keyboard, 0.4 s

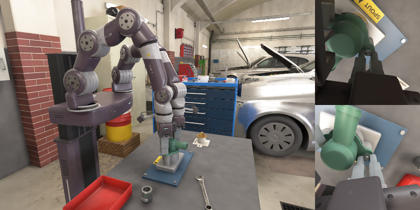R 20 340 662, 0 100 0, 12 0 -99, 12. L 78 341 749, 0 100 0, -13 0 99, 12. Base. Camera 433, 0 23 97, 100 2 0

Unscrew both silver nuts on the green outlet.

R> d5 s6 q48 x12 L> a5 w7 q47 x12
